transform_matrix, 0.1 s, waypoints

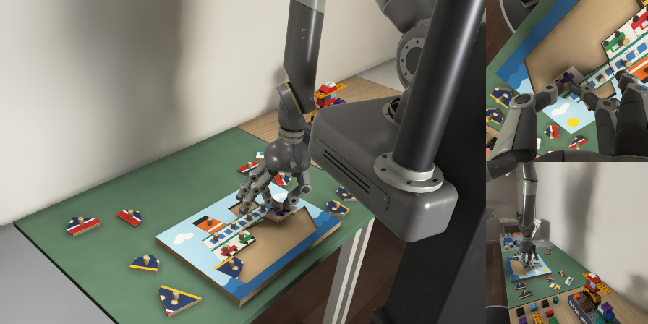R 376 39 69, -6 3 -100, 39 92 0, 7, tips 0 -17 175, 30 96 176, 0 13 177, -30 100 175. Base. Camera -436 630 782, 74 -43 -52, -45 -89 9
matrix: -0.921 0.386 -0.060 0.376 0.385 0.922 0.030 0.039 0.067 0.005 -0.998 0.069; gripper: 0.007; thumb: 0.000 -0.017 0.175; index: 0.030 0.096 0.176; middle: 0.000 0.013 0.177; ring: -0.030 0.100 0.175
base: 0.000 0.000 0.000

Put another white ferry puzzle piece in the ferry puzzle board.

matrix: -0.920 0.387 -0.062 0.375 0.386 0.922 0.028 0.038 0.068 0.002 -0.998 0.062; gripper: 0.000; thumb: 0.000 -0.010 0.173; middle: 0.000 0.001 0.172; ring: -0.030 0.099 0.175
